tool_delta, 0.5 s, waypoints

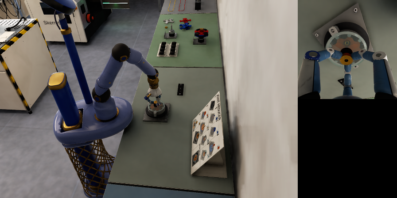R -61 1166 1321, 0 100 0, -39 0 92, 23, tips 0 -22 132, 15 10 132, -16 10 133. Base. Camera 1249, -6 65 76, 100 9 0

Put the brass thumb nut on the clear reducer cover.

R500498499500500631486t500507497i491493494m510491493 B500500500
